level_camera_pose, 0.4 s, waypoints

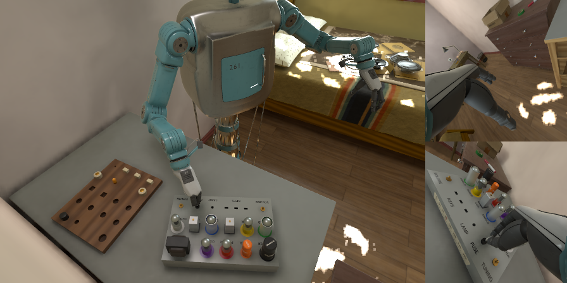R -78 717 452, 4 100 -2, 37 -3 -93, 0, tips 16 37 124, 16 54 125, 6 44 67. L 614 611 851, 0 100 0, -47 0 88, 96, tips 15 12 123, 21 -106 124, 4 -106 125. Base. Camera 816, -2 70 72, 100 3 0
R481679363504600498537497407000t500500500i500500500m500500500 L653653463500600500453500588096t500500500i500500500m500500500 B500500500

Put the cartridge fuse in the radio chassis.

R481681363t500504499i501496499
